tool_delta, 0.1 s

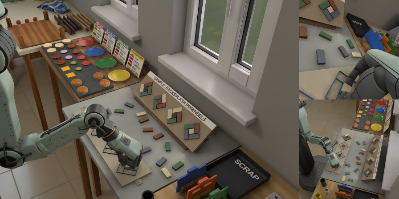R -68 899 787, -6 100 2, 97 7 -21, 9, tips 19 35 148, 21 75 150, 8 52 83, -13 50 74. Base. Camera 930, 1 60 80, 100 -1 0

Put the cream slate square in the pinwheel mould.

R499499501495505499501t500500500i500501500m500500500r500499501 B500500500
